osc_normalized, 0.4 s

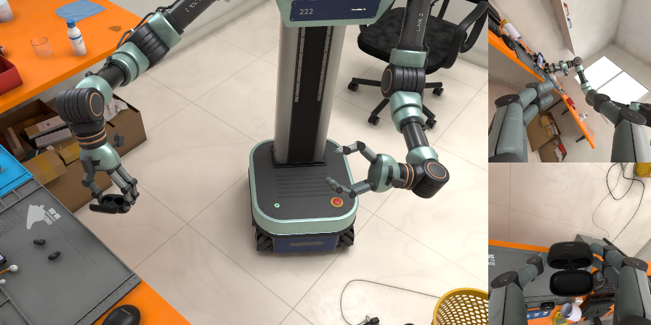R 550 -558 92, 30 12 -95, 35 91 22, 60, tips 0 -39 145, 12 38 146, -12 39 147. L 530 -53 145, 0 -97 24, -58 20 79, 52, tips 0 35 145, 12 -33 147, -12 -33 147. Camera 1180 -288 885, -68 3 -74, 5 100 -1

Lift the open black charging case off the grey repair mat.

[-0.032, 0.589, 0.089, 0.335, 0.126, -0.162, 0.29, 0.000, 0.000, 0.000, 0.000, 0.000, 0.000, 0.000, 0.000, 0.000, 0.000, 0.000, 0.000, 0.000, 0.000, 0.000, 0.18, 0.000, 0.000, 0.000, 0.000, 0.000, 0.000, 0.000, 0.000, 0.000]
